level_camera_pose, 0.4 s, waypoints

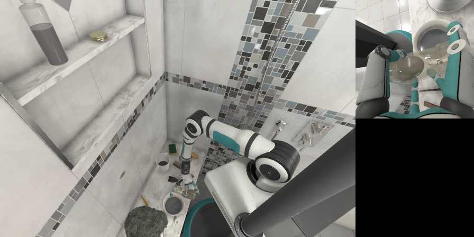R 86 1235 447, 1 84 -55, -9 55 83, 67, tips 0 -41 146, 97 -30 141, 22 32 146, -25 36 146, -89 -29 145. Camera 1400, 2 74 68, 100 -3 0
R522809362501584445491555583067t500500500i500500500m500500500r500500500l500500500

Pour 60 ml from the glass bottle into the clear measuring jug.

R528814353513584448471554579052t499526489i493501504m498487496r512470487
